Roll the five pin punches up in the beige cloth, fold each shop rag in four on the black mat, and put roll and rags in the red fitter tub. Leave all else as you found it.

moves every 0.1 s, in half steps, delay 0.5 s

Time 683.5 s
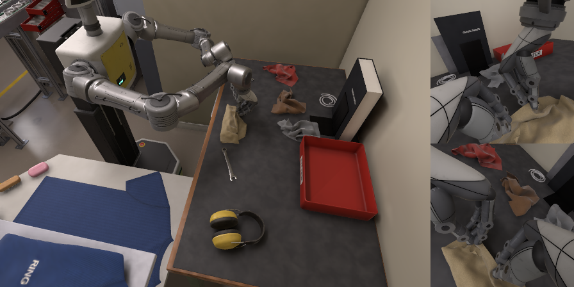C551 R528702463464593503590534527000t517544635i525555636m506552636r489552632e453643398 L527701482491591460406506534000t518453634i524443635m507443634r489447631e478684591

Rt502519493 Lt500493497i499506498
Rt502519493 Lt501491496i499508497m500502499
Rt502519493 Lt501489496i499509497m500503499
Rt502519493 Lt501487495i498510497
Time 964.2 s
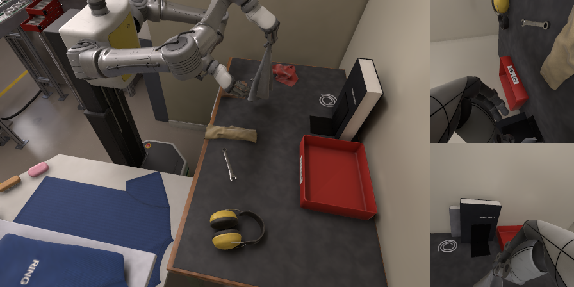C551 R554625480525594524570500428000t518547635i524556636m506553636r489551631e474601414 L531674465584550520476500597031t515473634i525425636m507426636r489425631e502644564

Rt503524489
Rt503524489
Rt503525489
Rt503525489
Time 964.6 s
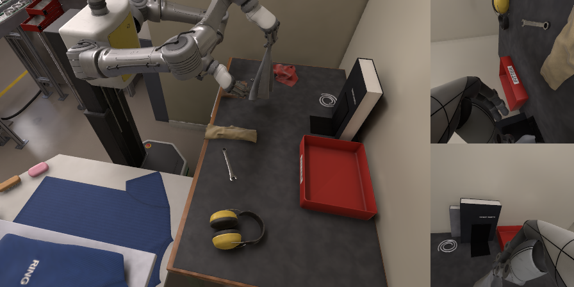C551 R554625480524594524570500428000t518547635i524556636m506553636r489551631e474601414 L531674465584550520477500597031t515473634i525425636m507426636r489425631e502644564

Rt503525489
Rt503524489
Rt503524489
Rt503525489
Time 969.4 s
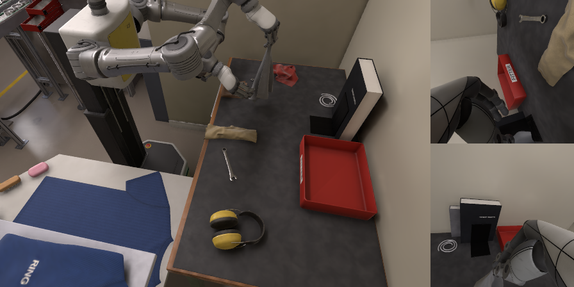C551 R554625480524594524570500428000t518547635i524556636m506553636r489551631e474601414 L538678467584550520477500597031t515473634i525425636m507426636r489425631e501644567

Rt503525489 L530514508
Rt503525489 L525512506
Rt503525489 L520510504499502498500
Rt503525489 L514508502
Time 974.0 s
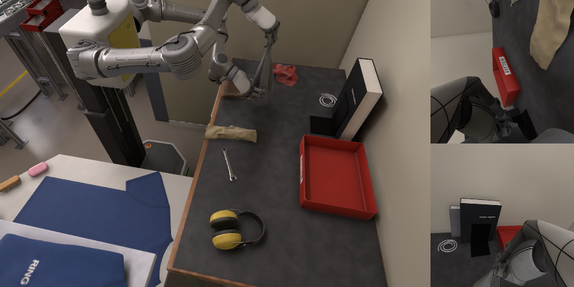C551 R554625480524594524570500428000t518547635i524556636m506553636r489551631e474601414 L552686471585550517480500598000t517458635i521446635m506447636r489449631e500648573

Rt503525489 Lt503475490i493512495
Rt503525489 Lt503475490
Rt503525489 Lt503475490
Rt503525489 Lt503474489
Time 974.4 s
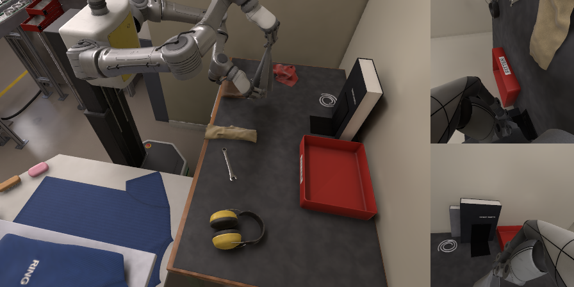C551 R554625480524594524570500428000t518547635i524556636m506553636r489551631e474601414 L552685471585550517480500598000t517457635i529449635m506447636r489449631e500648573

Rt503525489 Lt503474489
Rt503525489 Lt503474489
Rt503525489 Lt503474489
Rt503525489 Lt503474489
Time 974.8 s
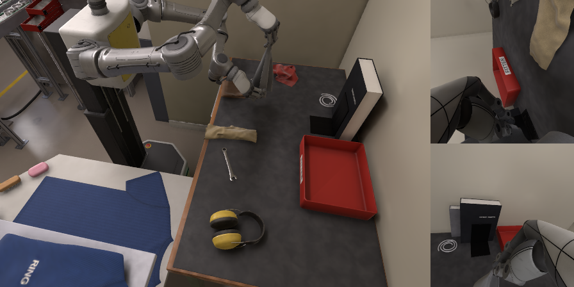C551 R554625480524594524570500428000t518547635i524556636m506553636r489551631e474601414 L552685471585550517480500598000t517457635i528449635m506447636r489449631e500648573

Rt503525489 Lt503474489
Rt503525489 Lt503474489
Rt503525489 Lt503474489
Rt503525489 Lt503474489
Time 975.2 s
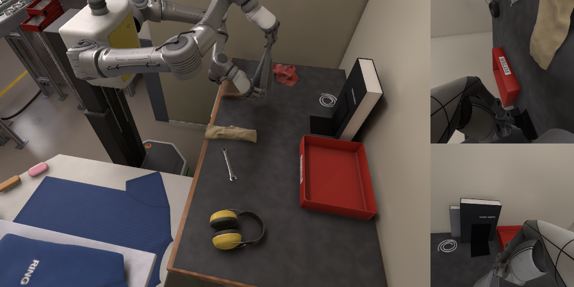C551 R554625480524594524570500428000t518547635i524556636m506553636r489551631e474601414 L552686471585550517480500598000t517457635i528449635m506447636r489449631e500648573

Rt503525489 Lt503474489
Rt503525489 Lt503474489
Rt503525489 L496498500t503474489
R500496500t503525489 L492496502499500503500t503474489
R502496499t503525489 L484492503t503474489
R502496499t503525489 L475486503500500504500t503474489e503488501
R504496500498500501500t503525489 L469484503498500505500t503474489e502486505
R508496498t503525489 L462478504497500508500t503474489
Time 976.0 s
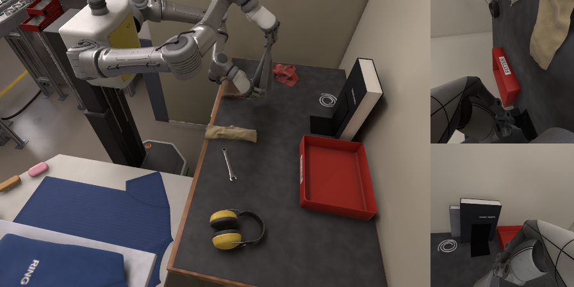C551 R554625480524594524570500428000t518547635i524556636m506553636r489551631e474601414 L552685471585550517480500598000t517457635i528449635m506447636r489449631e500648573

R509498500498502501500t503525489 L459476508498500510500t503474489
R510498502t503525489 L458472508500502509500t503474489
R510496502498500501500t503525489 L458472508500502509500t503474489
R510496502499500503500t503525489 L459470508497502512500t503474489
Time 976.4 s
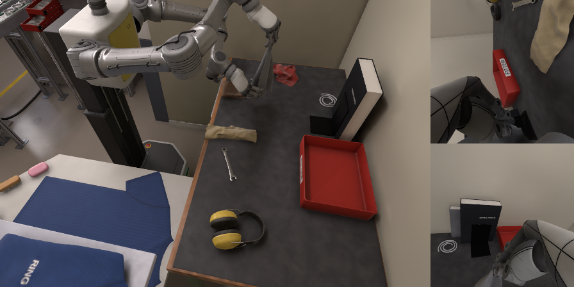C551 R555625480524594523570500428000t518547635i524556636m506553636r489551631e475600415 L547683471583553517480500598000t517457635i528449635m506447636r489449631e500646574

R510498502497500503500t503525489 L462470509498502514500t503474489
R512498503496500502500t503525489 L463468510499502516500t503474489
R513498505496500502500t503525489 L465464514498504519500t503474489e500460520
R513498505495500504500t503525489 L468462517497504521500t503474489e498452529
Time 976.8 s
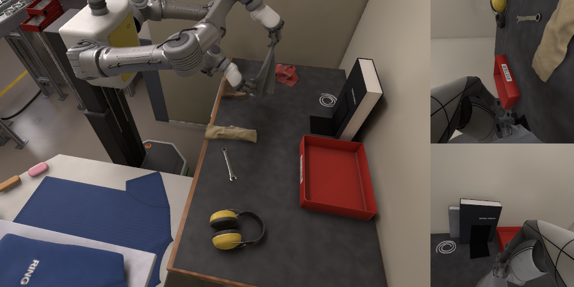C551 R558625480523595522569500428000t518547635i524556636m506553636r489551631e475600418 L538678473580558515482500598000t517457635i528449635m506447636r489449631e500642577

R513500505495500504500t503525489 L469462519497506521500t503474489e495456528
R512500508495500504500t503525490 L471460522497506523500t503474489
R510500507494500505500t503525490 L471460524498506525500t503474489
R509500509494500505500t503524489 L471462524498506525500t503474489
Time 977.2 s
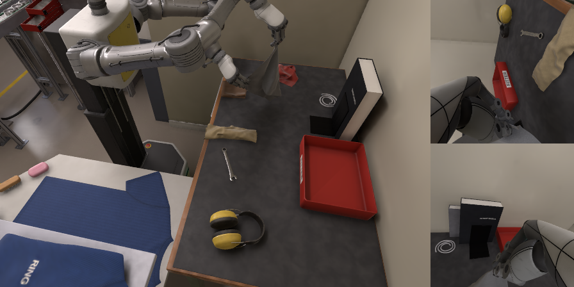C551 R561625481520596520569500428000t518547635i524556636m506553636r489551631e476599422 L530672475573568512484500599000t517457635i528449635m506447636r489449631e500635581

R508500507494500505500t503524489 L473464523496506526500t503474489
R504502509494500505500t503524489 L476468524496506526500t503474489
R502504508495500504500t503524489 L476470524498506525500t503474489
R500508509495500504500t503524489 L478472523500504524500t503474489
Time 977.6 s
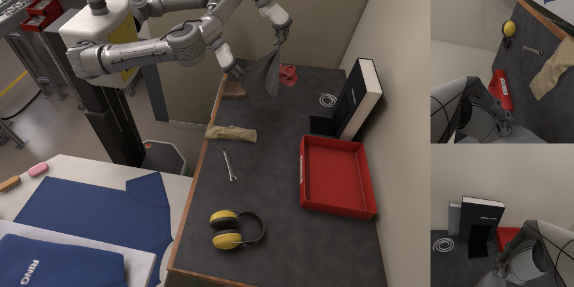C551 R564625482516597516570500428000t518547635i524556636m506553636r489551631e477598429 L524665480560579507488500599000t517457635i528449635m506447636r489449631e499625589

R499514507494500505500t503524489 L478474523500504524500t503474489
R497522508494500505500t503524490 L478474523498506525500t503474489
R496528511494502505500t503524490 L479476527498506525500t503474489
R496534511494502505500t503524490 L480478529500504524500t503475489
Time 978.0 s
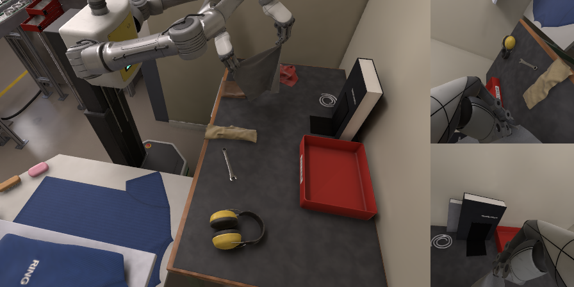C551 R566626484512599512570500428000t518547635i524556636m506553636r489551631e478598436 L518658486545589503493500600000t517457635i528449635m506447636r489449631e495616597

R493538510494500505500t503525490e502514523 L482478528500504524500t503475489
R493542510495500504500t503525490 L482480528501504526500t503475489
R493542508495500504500t503524490 L483482530502504523500t503475490
R491540509495500504500t503524489 L486484526501504522500t503475490
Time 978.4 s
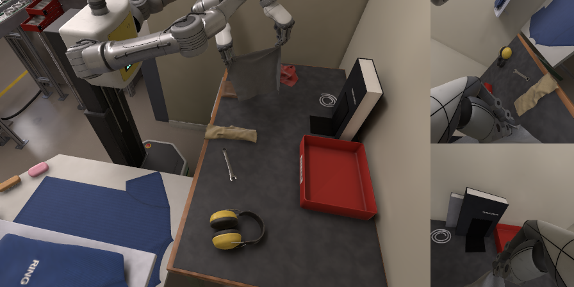C551 R566631487507600507569500428000t518547635i524555636m506553636r489551631e479599442 L513653491528596501497500600000t517457635i528449635m506447636r489449631e491610603

R491532509495500504500t503524489 L488486521501504517500t503475490
R492524506t503523490 L490490516501502513500t503475489
R492518502498500501500t503523490 L493494510500502509500t503475489
R493508499498500501500t503524490 L495496502t503475489
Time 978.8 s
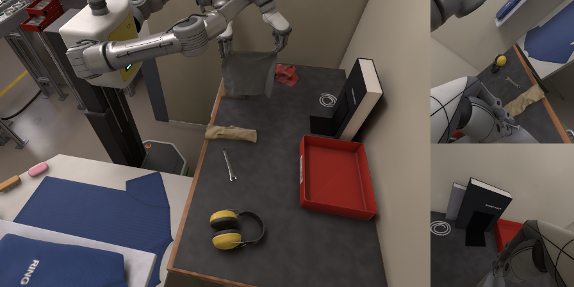C551 R565641489503600503569500428000t518547635i524556636m506553636r489551631e479603445 L509650498511599500500500600000t517457635i528449635m506447636r489448632e487606608

Rt503524490 Lt503475490
Rt503524490 Lt503475490
Rt503524489 Lt503475490
Rt503524489 Lt503475489
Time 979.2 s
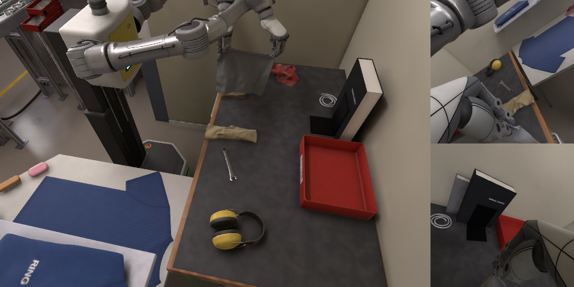C551 R564647491501600500569500428000t518548635i524556636m506552636r489551631e480606447 L507648502500600500502500600000t517457635i528449635m506447636r489448632e485605611

Rt503524489 Lt503475489
Rt503524490 Lt503475489
Rt503524490 Lt503475490
R497498497t503524490 Lt503475490
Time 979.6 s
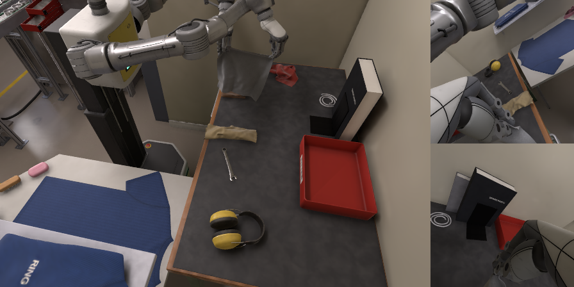C551 R564647491500600500569500428000t518548635i524556636m506552636r489551631e480606447 L507648502500600500503500600000t517457635i528449635m506447636r489448632e485605611

Rt503524489 Lt503475490
Rt503524489 Lt503475489
Rt503524489 Lt503475489
Rt503524489 Lt503475489
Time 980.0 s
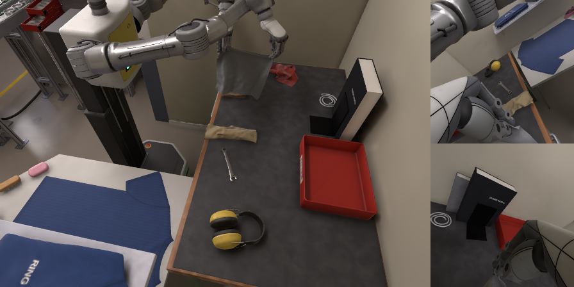C551 R564647491500600500569500428000t518548635i524556636m506552636r489551631e480606447 L507648502500600500503500600000t517457635i528449635m506447636r489448632e485605611

R496498495t503524490 L497500497t503475490
Rt503524490 Lt503475490
Rt503524490 Lt503475490
Rt503524489 Lt503475489
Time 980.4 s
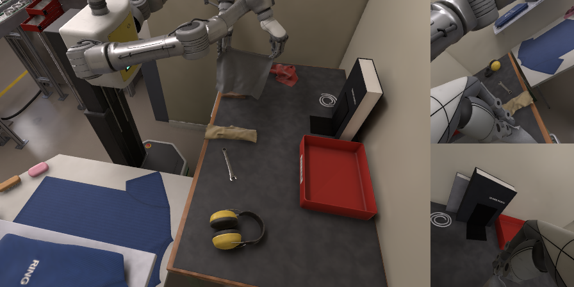C551 R564647491500600500569500428000t518548635i524556636m506552636r489551631e480606447 L507648502500600500503500600000t517457635i528449635m506447636r489448632e485605611

Rt503524489 Lt503475489
Rt503524489 Lt503475489
Rt503523489 Lt503475490
Rt503524490 Lt503475490
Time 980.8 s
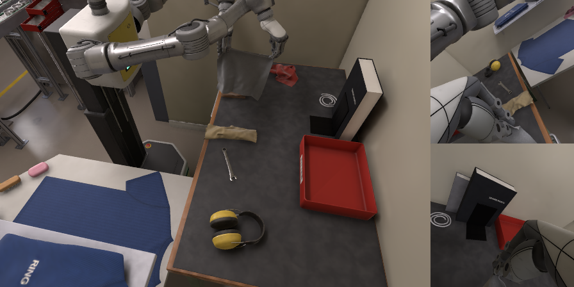C551 R564647490500600500569500428000t518548635i524556636m506552636r489551631e480606447 L507648502500600500503500600000t517457635i528449635m506447636r489448632e485605611

Rt503524490 Lt503475490
Rt503524490 Lt503475489
Rt503524489 Lt503475489
Rt503524489 Lt503475489
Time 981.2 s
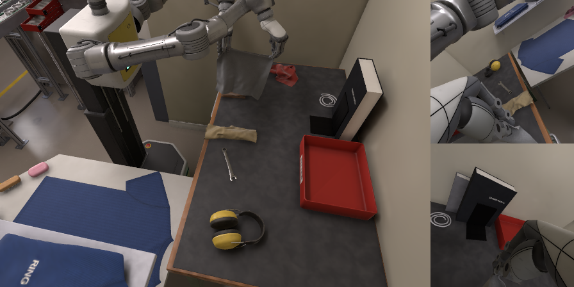C551 R564647491500600500569500428000t518548635i524556636m506552636r489551631e480606447 L507648502500600500503500600000t517457635i528449635m506447636r489448632e485605611

Rt503524489 Lt503475490
Rt503524490 Lt503475490
Rt503524490 Lt503475490
Rt503524490 Lt503475489
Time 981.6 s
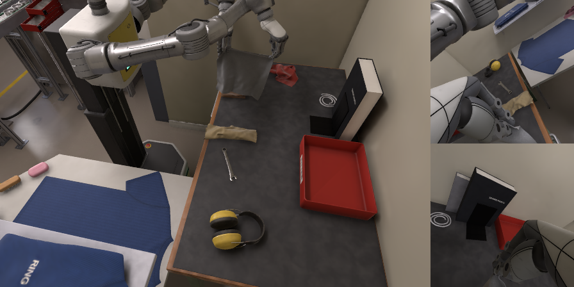C551 R564647491500600500569500428000t518548635i524556636m506552636r489551631e480606447 L507648502500600500503500600000t517457635i528449635m506447636r489448632e485605611

Rt503524489 Lt503475489
Rt503524489 Lt503475489
Rt503524489 Lt503475490
Rt503524489 Lt503475490
Rt503524489 Lt503475490
Rt503524490 Lt503475489
Rt503524490 Lt503475489
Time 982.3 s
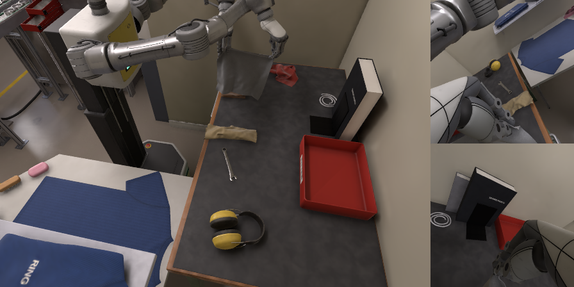C551 R564647491500600500569500428000t518548635i524556636m506552636r489551631e480606447 L507648502500600500503500600000t517457635i528449635m506447636r489448632e485605611

Rt503524490 Lt503475489
R495502498t503524489 L495500498t503475490
R490508498t503524489 L490506498t503475490
R486516498t503524489 L486516498t503475490e499502503
R482522495t503524489 L483522497t503475489
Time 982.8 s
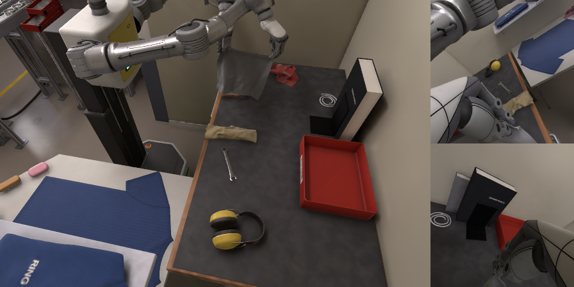C551 R564647491500600500569500428000t518548635i524556636m506552636r489551631e480606447 L507648502500600500503500600000t517457635i528449635m506447636r489448632e485605611

R481528491t503524490 L481528493t503475489
R479532488t503524490 L479534488t503475489
R481534482t503524490 L481534482t503475490
R486534478t503524489 L484530479t503475490
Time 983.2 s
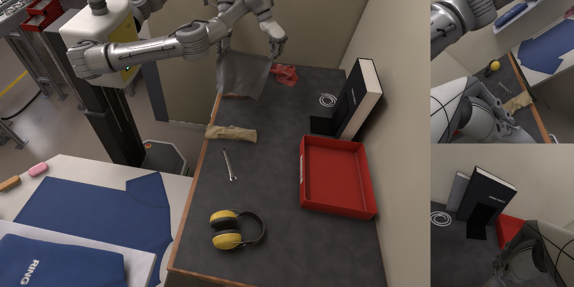C551 R563649491500600500569500428000t518548635i524556636m506552636r489551631e480607445 L506650502500600500503500600000t517457635i528449635m506447636r489448632e485605611

R487528471t503524489e502516475 L486528474t503475490
R487526466t503524489e498512468 L484528465t503475489
R486524460t503524489e496510462 L486524460t503475489
R487522457t503524489e494512459 L487522457t503475489
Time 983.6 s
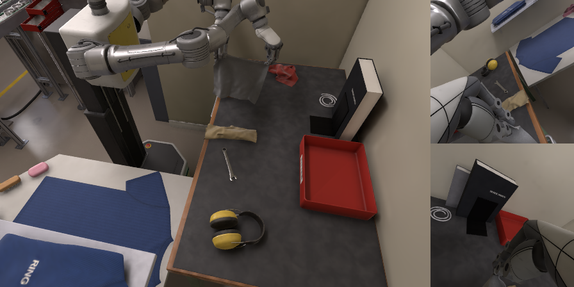C551 R559656489501600500569499428000t518548635i524556636m506552636r489551631e481612439 L503657500500600500503500600000t517457635i528449635m506447636r489448632e486609610

R488518455t503524490e494514459 L486518456t503475490
R488514455t503524490 L486514456t503475490
R488512455t503524490 L486512456t503475490
R488508455t503524489 L487508453t503475489
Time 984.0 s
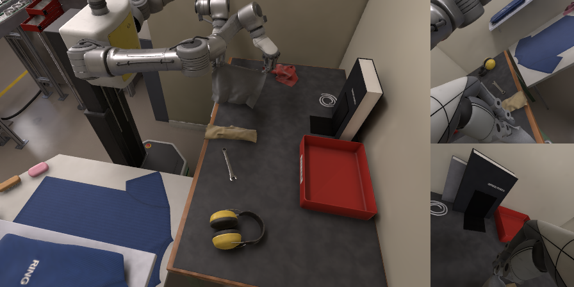C551 R556663481501600500569499428000t518548635i524556636m506552636r489551631e480614431 L500664492500600500503500600000t517457635i528449635m506447636r489448632e490613605

R489508452t503524489 L489508452t503475489
R488508450t503524489 L487508453t503475489
R488508455t503524489 L486510456t503475490
R489512461t503524489 L488512459t503475490
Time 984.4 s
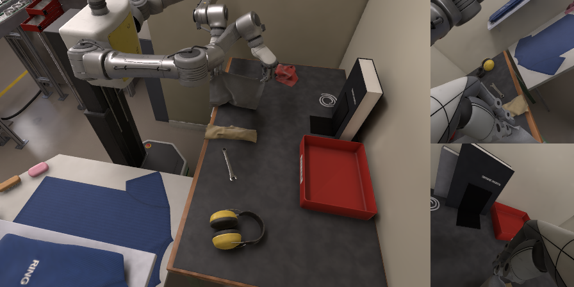C551 R555666472501600500569500428000t518548635i524556636m506552636r489551631e479616421 L498667484500600500503500600000t517457635i528449635m506447636r489448632e495616597

R490518465t503524489 L490516465t503475490
R493524470t503524490 L491524471t503475489
R493532475t503524490e494518481 L493534475t503475489
R492540477t503524490e494520483 L494540477t503475489
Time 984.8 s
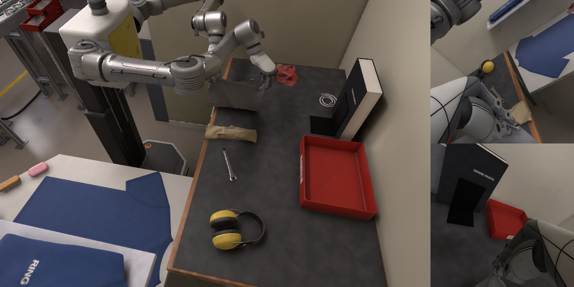C551 R553669462501600500569500428000t518548635i524556636m506552636r489551631e476618412 L496669474500600500503500600000t517457635i528449635m506447636r489448632e499618587

R494540477t503524489e495520485 L494540478t503475490
R494540477t503524489 L492540477t503475490
R494538477t503524489 L492538477t503475490e503528479
R492536477t503524489 L492538477t503475489
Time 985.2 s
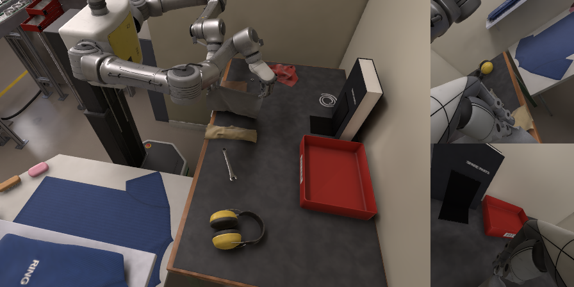C551 R551674456500600500569500428000t518548635i524556636m506552636r489551631e474621406 L495675467500600500503500600000t517457635i528449635m506447636r489448632e501623580

R493534479t503524489 L493536479t503475489
R494530483t503524489 L494530483t503475489
R496524486t503524490 L495524489t503475490
R496516491t503524490 L497518493t503475490
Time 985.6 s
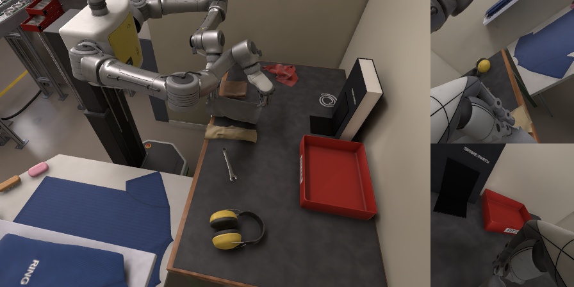C551 R551683451500600500569500428000t518548635i524556636m506552635r489551631e472625402 L494684462500600500503500600000t517457635i528449635m506447636r489448632e502630575

R496508495t503524490 L496510495t503475490
Rt503524489 Lt503475489
Rt503524489 Lt503475489
R498498501t503524489 Lt503475489
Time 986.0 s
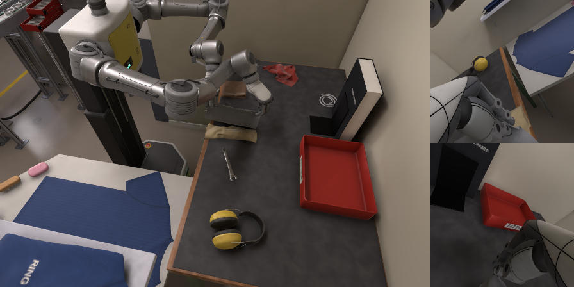C551 R550690447500600500569500428000t518548634i524556636m506552635r489551631e471630399 L493691458500600500503500600000t517457635i528449635m506447636r489448632e502635571

Rt503524489 Lt503475490
Rt503524489 Lt503475490
Rt503524489 Lt503475490
Rt503524489 Lt503475489
Rt503524490 Lt503475489
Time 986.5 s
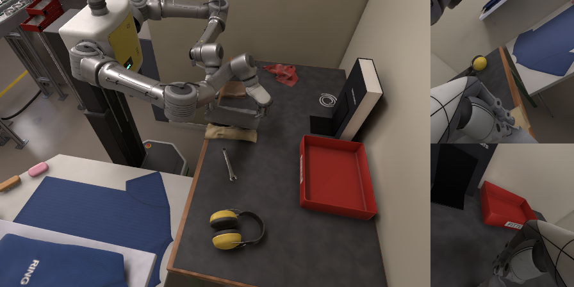C551 R550692446500600500569500428000t518548635i524556636m506552635r489551631e470630399 L493692457500600500503500600000t517457635i528449635m506447636r489448632e502636570

R499498503t503524490 L497498503t503475489
R500498504t503524490 Lt503475490
Rt503524489 Lt503475490
Rt503524489 Lt503475490
Rt503524489 Lt503475489
Rt503524489 Lt503475489
Rt503524489 Lt503475489
R498498505t503524489 L498498505t503475490
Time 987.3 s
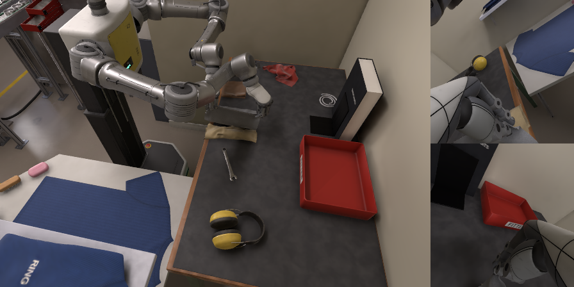C551 R550692446500600500569500428000t518548635i524556636m506552635r489551631e471630399 L493692458500600500503500600000t517457635i528449635m506447636r489448632e502636571

R499498512t503524489 L499500512t503475490
R499500518498500501500t503524490 L498502519498500501500t503475490
R499504522t503524490 L497504523496500500500t503475489
R500506529496500500500t503524489 L500506529496500500500t503475489
R501508530496500500500t503524489 L500508533496500500500t503475489
R501508530496500500500t503524489 L500510533494498501500t503475490
R500510533496500500500t503524489e516502539 L499510531494500501500t503475490
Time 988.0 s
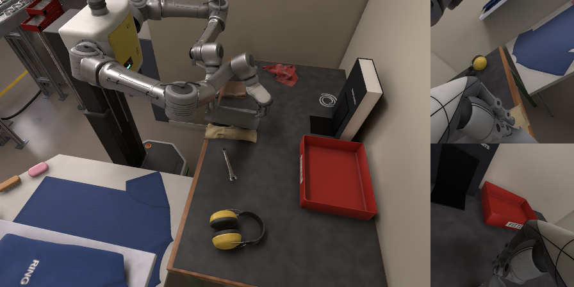C551 R550692448500600500569500428000t518548634i524556636m506552635r489551631e472631401 L493693460500600499503501600000t517457635i528449635m506447636r489448632e502637573

R501512530496500500500t503524489 L500514529496500500500t503475490
R500514529494500501500t503524489 L500516529493500499500t503475489
R500516529494500501500t503524489 L499518527494500501500t503475489
R500518529494500501500t503524489 L499518527494500501500t503475489
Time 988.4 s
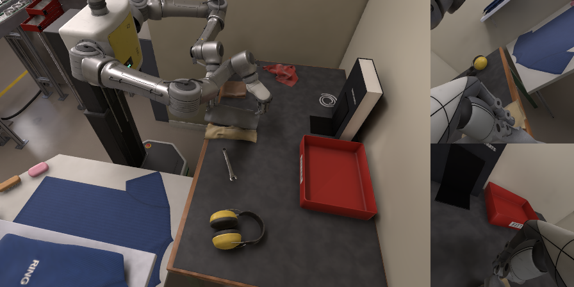C551 R550694454499600497569498428000t518548635i524556636m506552635r489551631e474632407 L494694466500600495502505600000t517457635i528449635m506447636r489448632e500640581

R499520527494500501500t503524489 L498520525494500501500t503475490
R499520527494498501500t503524489 L498522525494500501500t503475490
R499520527494498501500t503524489 L497520523493500499500t503475490
R500520524494500501500t503524489 L499520522493500499500t503475489
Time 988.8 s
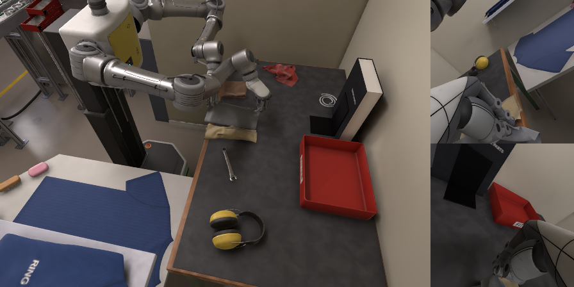C551 R551697460499600493569496428000t518548634i524556636m506552635r489551631e477633415 L494697472500600491502509600000t517457635i528449635m506447636r489448632e496643590

R498522525494500501500t503524490 L497522521491500500500t503475489
R498522525494500501500t503524490 L497524521491500500500t503475489
R497524523491500500500t503524490 L498524519491500500500t503475490
R498524519491500500500t503524489 L497522517491500500500t503475490
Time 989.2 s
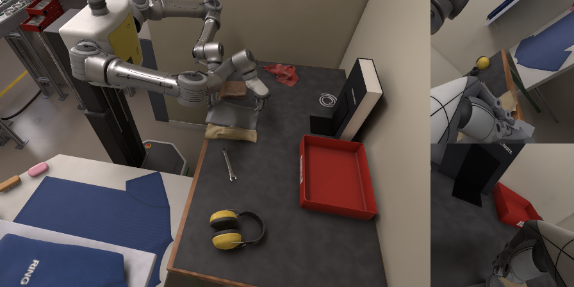C551 R551701466498599488570493428000t518548634i524556636m506552635r489551631e479637423 L495702477499599486502514599000t517457635i528449635m506447636r489448632e493647597

R499526516494500501500t503524489 L496522515491500500500t503475490
R498526514494500501500t503524489e502514543 L496524511491500500500t503475489
R497524512494500501500t503524489 L496522506492500502500t503475489
R498518510496500500500t503524489 L495518504494500501500t503475489
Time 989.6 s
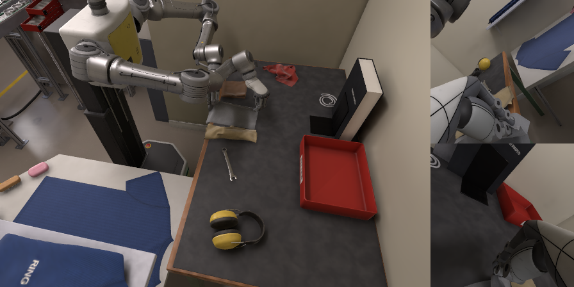C551 R552707472496599483570490429000t518548635i524556636m506552635r489551631e479640431 L495707482500598479502521598000t517457635i528449635m506447636r489448632e488652604

R498514505496500500500t503524490 L497512503496500500500t503475490
R496510502t503524490 L496508502496500500500t503475490
Rt503524490 Lt503475490
Rt503524489 Lt503475489
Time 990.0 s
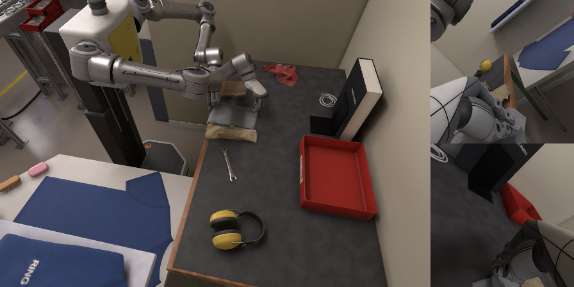C551 R552713476495597477569487429000t518548635i524556636m506552635r489551631e480643439 L495713485499596472502528596000t517457635i528449635m506447636r489448632e484656608

Rt503524489 Lt503475489
Rt503524489 Lt503475489
Rt503524489 Lt503475490
Rt503524490 Lt503475490
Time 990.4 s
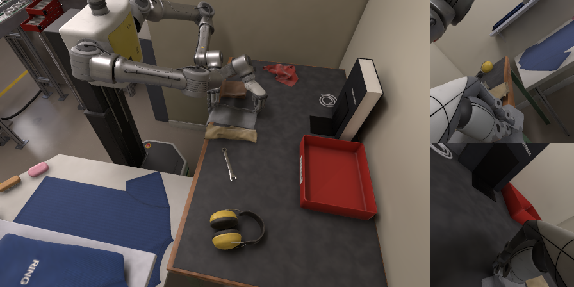C551 R552716477495597475569485430000t518548635i524556636m506552635r489551631e479645442 L494715485499595469502531595000t517457635i528449635m506447636r489448632e482658609

Rt503524490 Lt503475490
Rt503524490 Lt503475489
R498500496t503524489 L497498497t503475489
R498500495t503524489 L498498495t503475489
Rt503524489 Lt503475490
Rt503524489 Lt503475490
Rt503524489 Lt503475490
Rt503524490 Lt503475489
Rt503524490 Lt503475489
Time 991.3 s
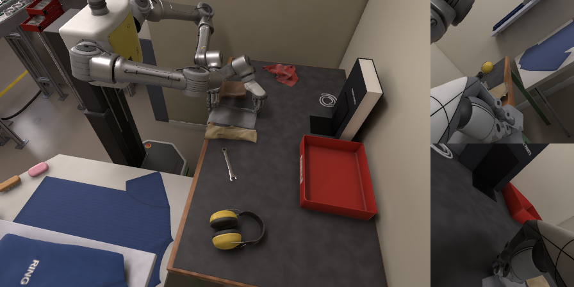C551 R552716477495597475569485430000t518548635i524556636m506552635r489551631e479645442 L494715485499595469502531595000t517457635i528449635m506447636r489448632e483658609

Rt503524490 Lt503475489
R496498500t502521491i498487495m500495497r500502500 L496500502t502477491i494510496m500507496r500499500
R495498502t500508496i500495498m500502499r500507500 L497500503t501489496i495501499m500500498r500494500
R494498505t499494499i500503499m500511500r500514501 L497498508t499502499i497491501m500490500r500490500
R494498507t498488500i500505499m500511500r500510500 L498498510t499507499i498490500m500489500r500493499
R494498507t500497501i500503501m500503501r500500499 L498498510t500499500i499497499m500498499r500499500
R494498505t500497501i500503500m500501501r500499499 L499498507t500501500i499496499m500500499r500498500
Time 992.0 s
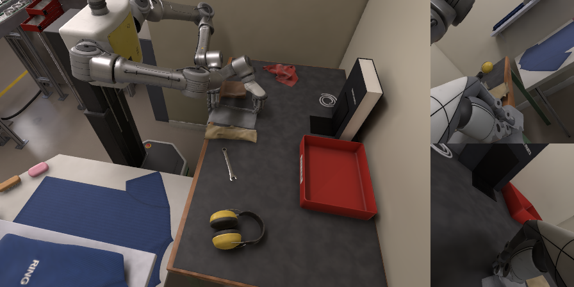C551 R551716476495597475569485430000t518548635i524556636m506552635r489551631e479645442 L495715485499595469502531595000t517457635i528449635m506447636r489448632e482658609

R494498505t500498500i500504499m500502500r500502500 L499498507t500502500i500496500m500499499r500496500
R494498505t499493500i500510500m500507500r500508500 L497500508t499507500i500492500m500493500r500492500
R494498507t500499500i500502500m500501500r500501500 L497500508t499503500i500497500m500497500r500497500
R493498508t500498500i500501500m500502500r500502500 L497498508t499504500i500496500m500496500r500496500
